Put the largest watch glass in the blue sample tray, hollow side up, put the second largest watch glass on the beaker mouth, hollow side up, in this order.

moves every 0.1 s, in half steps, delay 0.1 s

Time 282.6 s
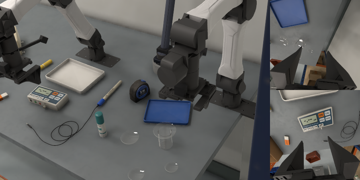C540 R390705519500600500582500442075 L525694461500600501582500442075

hold
L488508500500506500500
L471520496502514498500
L451536492502522498500
L432548491502528498500
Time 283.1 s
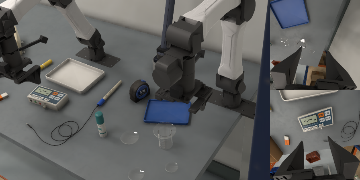C540 R390705519500600500582500442075 L522696461501600501578500438075

L424554492502530498500
L425556494501530496500
L435552495501528496500
L451544496502526498500
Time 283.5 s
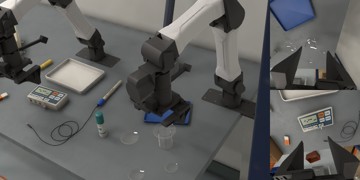C540 R390705519500600500582500442075 L508706460503600502565500424075

L469530498502520498500
L486516498
hold
hold
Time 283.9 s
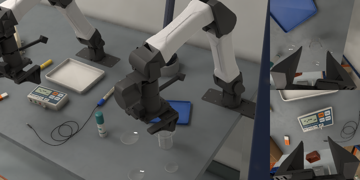C540 R390705519500600500582500442075 L503711460505600503557500418075

hold
L497510496
L497520492
L497526494
L497526496
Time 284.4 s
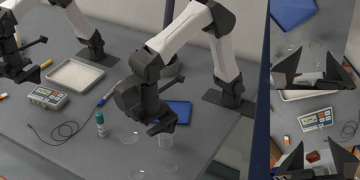C540 R390705519500600500582500442075 L503714459505600503557500418075

L500524498
L500520498
L502512498
hold
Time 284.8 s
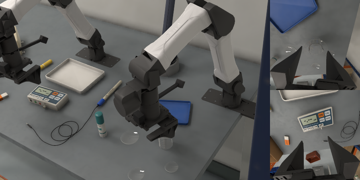C540 R390705519500600500582500442075 L502718459505600503557500418075

L502502498500500500500
hold
L500502498500500500497
hold
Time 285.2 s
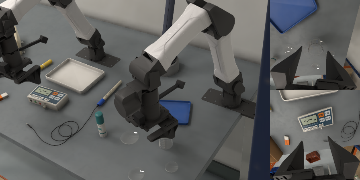C540 R390705519500600500582500442075 L503718459505600503557500418075

L500500498500500500497
hold
L500500500498500500497
hold
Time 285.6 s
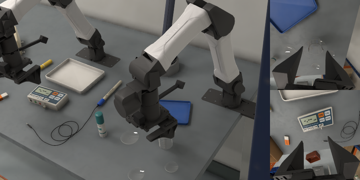C540 R390705519500600500582500442075 L502718459505600503557500418069

L502502500500500500500
hold
L500500500
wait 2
L500486498
L500474502
L503468522500504500500
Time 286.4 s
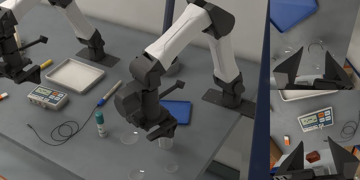C540 R390705519500600500582500442075 L503717459505600503557500418069

L508474547500506500500
L511488579498508498500
L513504601498508498500
L515520615498510498500
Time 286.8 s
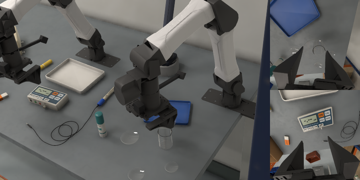C540 R390705519500600500582500442075 L503713466505600502554499416069

L515532611498510498500
L511542595498510498500
L508548576500508500500
L507544554500508500500
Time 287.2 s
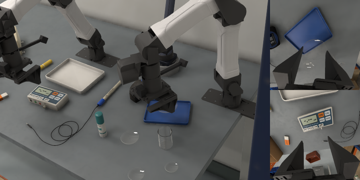C540 R390705519500600500582500442075 L506718487505600501548498412069

L506536533500506500500
L502522518
L501510508
hold
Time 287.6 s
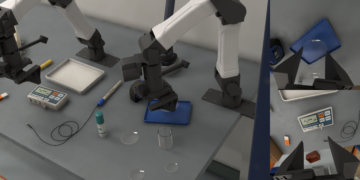C540 R390705519500600500582500442075 L507725494505600501544498410069

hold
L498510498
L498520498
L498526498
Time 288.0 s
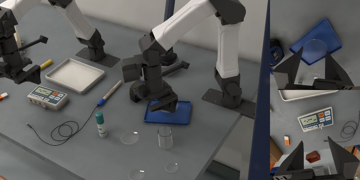C540 R390705519500600500582500442075 L507726494505600501545498410069

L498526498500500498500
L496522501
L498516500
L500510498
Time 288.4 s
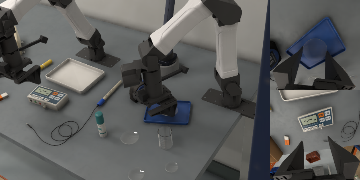C540 R390705519500600500582500442075 L507731494506600501545498411069

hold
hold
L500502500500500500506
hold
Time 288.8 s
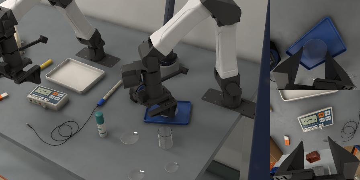C540 R390705519500600500582500442075 L506731494506600501545498411071

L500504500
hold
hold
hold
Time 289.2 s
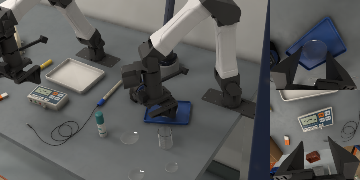C540 R390705519500600500582500442075 L507732494506600501545498411075

hold
hold
hold
hold
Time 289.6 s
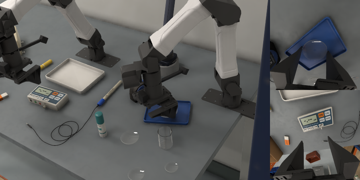C540 R390705519500600500582500442075 L507732494506600501545498411075

hold
hold
hold
hold
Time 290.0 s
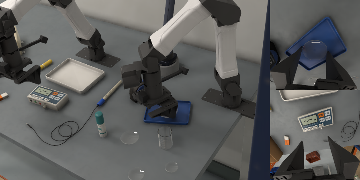C540 R390705519500600500582500442075 L507732494506600501545498411075

hold
hold
L498484500
L496470497500498500500
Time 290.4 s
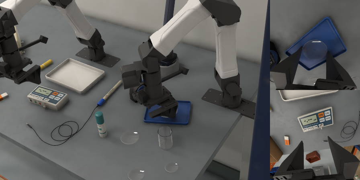C540 R390705519500600500582500442075 L507731494506600501545498411075

L482460482500488500500
L464460469500476500497
L439466450498466500500
L421476436498462500497
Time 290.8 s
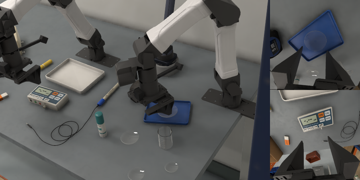C540 R390705519500600500582500442075 L502724490506600501553498415072

L410488427498462500500
L407496424498462500500
L418506426498462500500
L431514435500464498500
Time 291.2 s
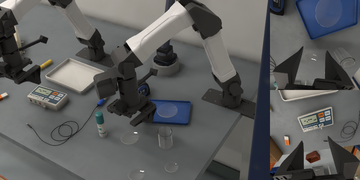C540 R390705519500600500582500442075 L485722477505600501573497431069

L451518450500468498500
L465520464498470500500
L479514479498480500500
hold
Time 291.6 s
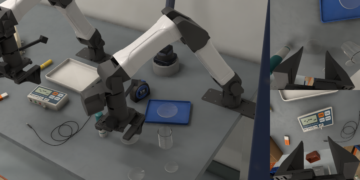C540 R390705519500600500582500442075 L476725469505600502585496448069

hold
hold
L500514500
L500524500498498498500
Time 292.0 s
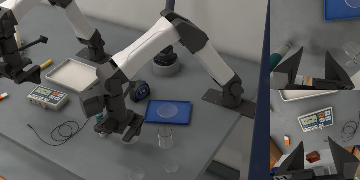C540 R390705519500600500582500442075 L475726468505600502586496449069

L500532500
L500534498
L500528498
L498520500
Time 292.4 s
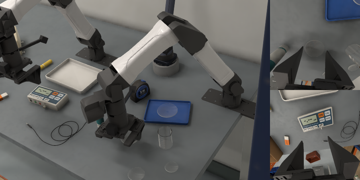C540 R390705519500600500582500442075 L475731468506600501586495450069

L498512500
hold
hold
hold
L500502498500500500497
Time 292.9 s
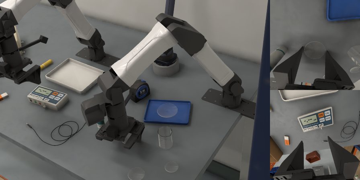C540 R390705519500600500582500442075 L475733468506600501586496450069

hold
L500502500500500500497
hold
L500502500500500498497
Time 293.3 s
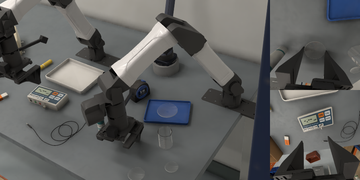C540 R390705519500600500582500442075 L475733468505600501587496450063

hold
L500502498498500500497
hold
hold
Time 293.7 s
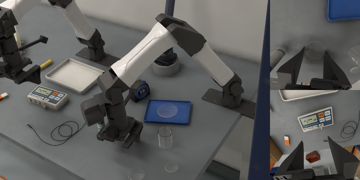C540 R390705519500600500582500442075 L474733468506600501586496450059

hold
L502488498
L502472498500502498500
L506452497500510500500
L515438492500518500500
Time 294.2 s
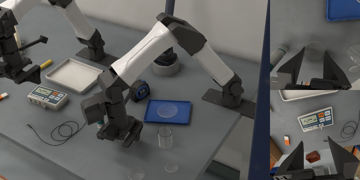C540 R390705519500600500582500442075 L475731468506600501586496450059

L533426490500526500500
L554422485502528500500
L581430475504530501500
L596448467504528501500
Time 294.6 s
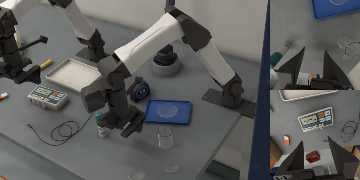C540 R390705519500600500582500442075 L480718466506600501578496438059

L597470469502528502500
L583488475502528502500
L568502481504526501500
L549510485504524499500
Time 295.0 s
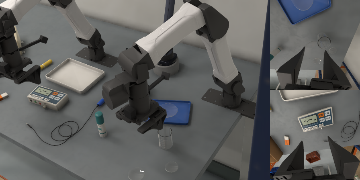C540 R390705519500600500582500442075 L497712460505600502566498425059

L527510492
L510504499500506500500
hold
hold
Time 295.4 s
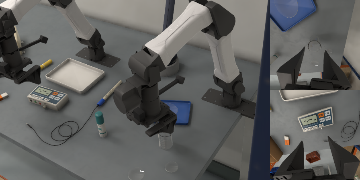C540 R390705519500600500582500442075 L503713458505600503557499418059

L500506500505500495500
L500510500509500491500
L498516500511502489500
L498518500509502489500
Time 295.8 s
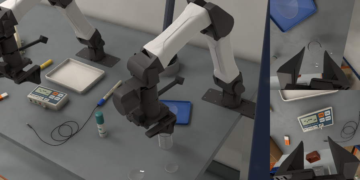C540 R390705519500600500582500442075 L503714458508600505558500418059

L498518500507500493500
L498518500
L498514502502500498500
L500512502
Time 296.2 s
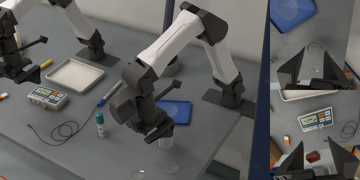C540 R390705519500600500582500442075 L503717458513599510557500418059

L500508500
L500506500
hold
hold
